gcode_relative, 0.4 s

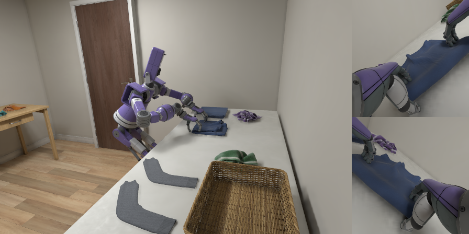R 547 -140 801, 17 2 -98, 97 14 18, 61, tips 15 8 124, 21 84 125, 4 84 125, -13 85 122. L 544 71 802, 18 -3 -98, -97 14 -18, 62, tips 15 -8 124, 21 -84 126, 4 -84 125, -12 -85 122. Base. Camera 966 -1629 1393, -34 89 -30, 94 34 -5

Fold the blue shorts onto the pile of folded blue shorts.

T1 G91 G1 X3.4 Y0.0 Z-0.8 A0.2 B-1.2 C0.1 S47.2
T1 M100 (thumb) -0.2 1.1 -0.1
T1 M100 (index) -0.1 -4.9 0.0
T1 M100 (middle) 0.0 -5.3 0.1
T1 M100 (ring) 0.0 -5.4 -1.0
T2 G91 G1 X3.5 Y-0.1 Z0.1 A-0.4 B-1.4 C-0.1 S39.3
T2 M100 (thumb) 0.0 -1.3 -0.2
T2 M100 (index) 0.0 4.2 0.0
T2 M100 (middle) 0.0 5.1 0.0
T2 M100 (ring) 0.0 5.0 0.0
